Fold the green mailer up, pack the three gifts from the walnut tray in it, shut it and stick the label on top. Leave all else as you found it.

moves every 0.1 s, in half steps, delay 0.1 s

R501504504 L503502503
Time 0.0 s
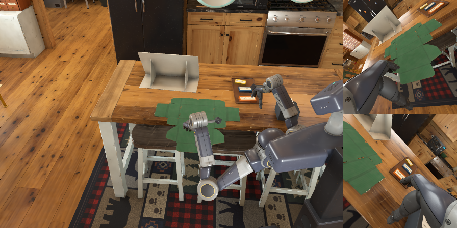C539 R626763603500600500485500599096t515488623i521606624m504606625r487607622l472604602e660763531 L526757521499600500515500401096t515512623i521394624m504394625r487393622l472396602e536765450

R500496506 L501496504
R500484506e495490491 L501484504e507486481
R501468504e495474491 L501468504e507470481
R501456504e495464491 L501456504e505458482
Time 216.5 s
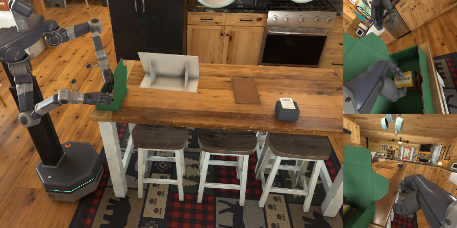C539 R400755600551571549586461468048t515518624i521580625m504582625r488582622l472583609e291775585 L392775659504600505459497591032t516475623i523428625m506428625r490460565l479461559e368702752

R538510487540562510500m500499500 L507502504500482508500
R538510487538560508500 L507502502500486506500
R538512487536556509500 L504502501499490504500
R539512489534554509500 L504502501501492502500
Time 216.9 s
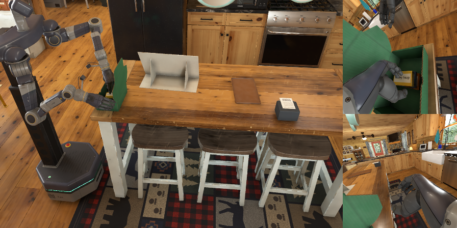C539 R408756596567561542563482425051t515514625i521580625m504580625r488581622l473583609e298777591 L391775660499600505449495586040t515481624i523425625m506425625r490460566l479461559e368702752

R539508489531552508500e539490499 L504502501501494502500e494478508
R525506493520532505500 L504508501e495482505
R512504497509512502500 L506516500
R504504501 L504524501
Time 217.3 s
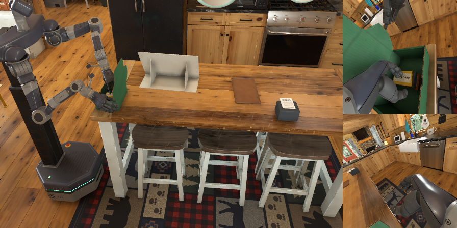C539 R413756594575557532540499408052t515514625i521580625m504580625r488581622l473583609e305775590 L391776660498600505446495584040t515481624i523425625m506425625r490460566l479461559e368701752

L504526499
L504520501
Li501499501
Li501498501m500497501
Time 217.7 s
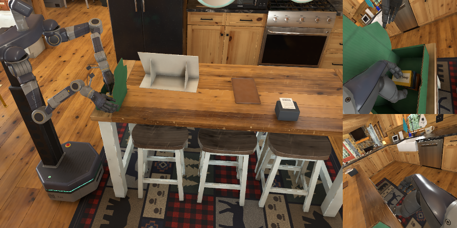C539 R413756594576557532538500408052t515514625i521580625m504580625r488581622l473583609e305774590 L392778659499600503446497584039t515481624i523427624m506427625r490460566l479461559e368703752

hold
Li501497501
Lm500496501
hold
Li501496502
Lm500496502
R508506498 Li501495502
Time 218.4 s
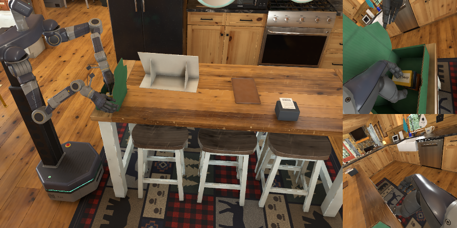C539 R413756594576557532538500408052t515514625i521580625m504580625r488581622l473583609e305774590 L392778659499600502446497584040t515481624i524427625m506425625r490460566l479461559e368703752

hold
Li501494501
R505504505
R507504510
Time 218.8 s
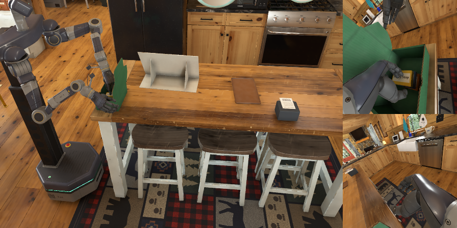C539 R413756595576557532538500408052t515514625i521580625m504580625r488581622l473583609e306774590 L392778660499600502446497584040t515481624i524427626m506425626r490460566l479461559e368703752

R506504515 Li501493500m500498500
R507504517
R507506519
R508504521 Li501493501
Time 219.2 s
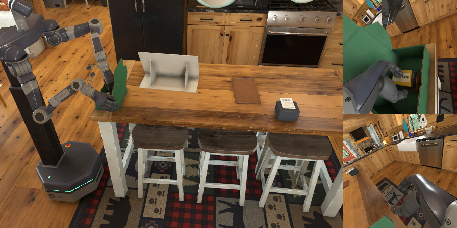C539 R414756598576557532538500408052t515514625i521580625m504580625r488581622l473583609e306774591 L392778660499600502446497584041t515481624i524426625m506424625r490460566l479461559e368703752

R506504523
R506504523 Lm501499501
R496506522 Li501492501
R480506524
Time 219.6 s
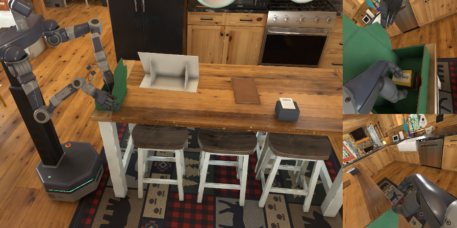C539 R413756602576557531538500407046t515519625i521580625m504580625r488581622l473583609e307775592 L392778659499600503446497584040t515481624i524427625m507425625r490460566l479461559e368703752

R471508529498492501500t500493499
R473508537498484501500t500490499
R483508542499476502500t500487500 Li501491501
R494504537500470500500t501487500e464510512
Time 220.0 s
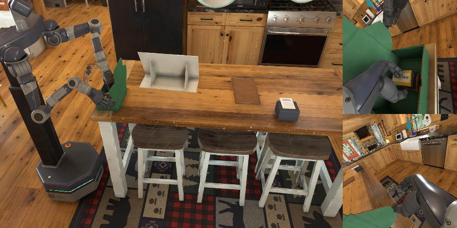C539 R406756607572557539547500412047t514518624i521580625m504580625r488581622l473583609e300777596 L392778659499600503446497584041t515481624i524425625m507425625r490460566l479461559e368703752

R503506534500464500500t501488500 Lm500499501
R507504531500460500500t502493500
R509504539498448501500
R513504553498430501500t502498501 Li500494501m499500501
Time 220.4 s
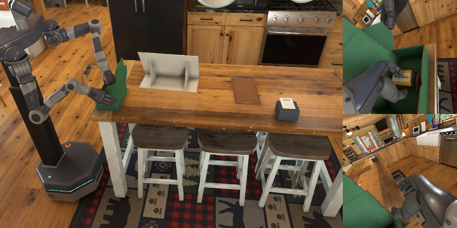C539 R405756616556558559573500431056t514509624i521580625m504580625r488581622l473583609e299777592 L392778659499600502446497584042t515481624i524424625m507424625r490460566l479461559e368703752

R513504546500438500500
R508502523502468499500t503499501
hold
Rt503500500
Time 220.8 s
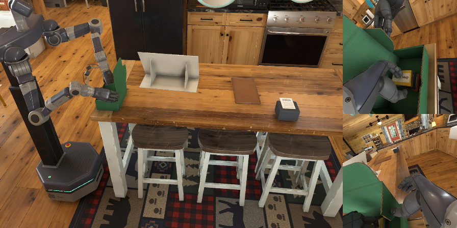C539 R405756622537557573589499455055t515510625i521580625m504580625r488581622l473583609e303773585 L392778659499600502446497584041t515481624i523425625m506425625r490460566l479461559e368703752

Rt502500500 Li501494501m500500501
R507506509501492502500t501504500i500495500m500495500r500495500l500496500
R510506522501474502500t500505500 Li501495501
R515506531500466500500t500505500i500495500m500495500r500495500l500496500e510486475
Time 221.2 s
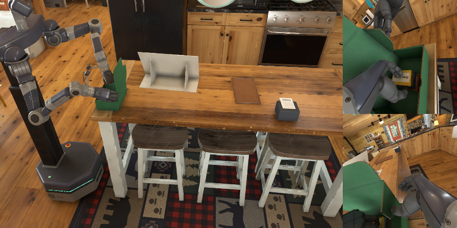C539 R405756624531557576593500463047t515514625i521577625m504577625r488578622l473580609e305772583 L392778659499600502446497584042t515481624i524424626m506425625r490460566l479461559e368703752

R515506531500468500500t500505500i500495500m500495500r500494500l500496500 Li501496501
R516506529500474500500t500504500i500495500m500495500r500494500l500496500
R516506529500480500500t501504500i500495500m500495500r500494500l500496500 Lm500500501
R518506526500486500500t501505500i500495500m500495500r500494500l500496500
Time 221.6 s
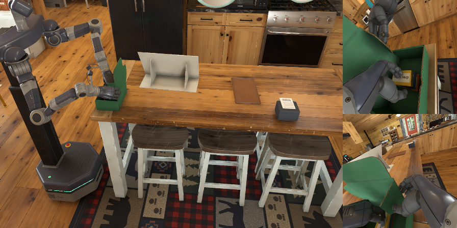C539 R407756631515557581598500482037t514519624i521571625m504571625r488571622l472575609e311768579 L392778659499600502446497584041t515481624i524425626m506425626r490460566l479461559e368703752

R517504522500490500500i500495500m500495500r500494500l500495500 Li501496501
R517504518500494500500t501499500i500495500m500495500r500494500l500495500
R516504514i500495500m500495500r500494500l500495500
R515506508i500495500m500495500r500494500l500495500
